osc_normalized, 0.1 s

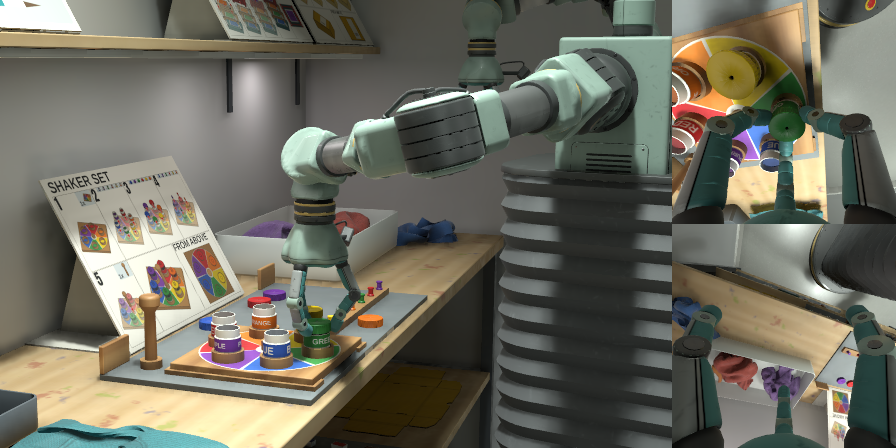R 407 -327 306, 0 0 -100, 0 100 0, 142, tips 0 -82 147, 71 41 147, -71 41 147. L 348 450 71, 0 0 -100, -88 -48 0, 34, tips 0 27 145, 18 -13 144, -23 -10 145. Base. Camera -368 1642 447, 49 -86 -16, -87 -50 0

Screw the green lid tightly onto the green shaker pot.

[0.000, 0.000, 0.000, 0.000, 0.000, 0.000, -1.00, 0.000, 0.000, 0.000, 0.000, 0.000, 0.000, 0.000, 0.000, 0.000, -0.005, 0.003, 0.012, 0.002, 0.000, 0.019, 0.73, 0.000, 0.000, 0.000, 0.000, 0.000, 0.000, 0.000, 0.000, 0.000, 0.000, 0.000, 0.000]
